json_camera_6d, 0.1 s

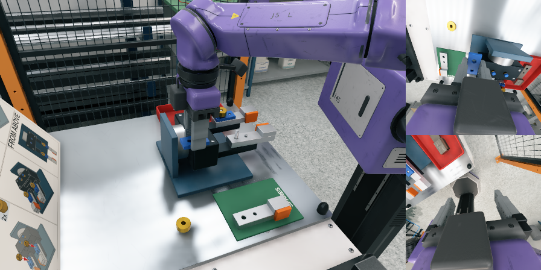R 141 -293 833, -5 79 61, -4 -61 79, 94. L -15 5 560, -6 80 60, -36 -58 73, 28. Base. Camera 502, 5 -79 -61
{"right": {"position": [0.141, -0.293, 0.833], "rotation": [-0.998, -0.011, -0.061, -0.041, -0.609, 0.792], "gripper": 0.094}, "left": {"position": [-0.015, 0.005, 0.560], "rotation": [-0.931, 0.174, -0.320, -0.360, -0.577, 0.733], "gripper": 0.028}, "base": [0.000, 0.000, 0.000]}

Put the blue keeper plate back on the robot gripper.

{"right": {"position": [0.141, -0.293, 0.833], "rotation": [-0.998, -0.013, -0.061, -0.041, -0.609, 0.792], "gripper": 0.094}, "left": {"position": [0.045, -0.023, 0.602], "rotation": [-0.932, 0.182, -0.313, -0.359, -0.578, 0.733], "gripper": 0.018}, "base": [0.000, 0.000, 0.000]}
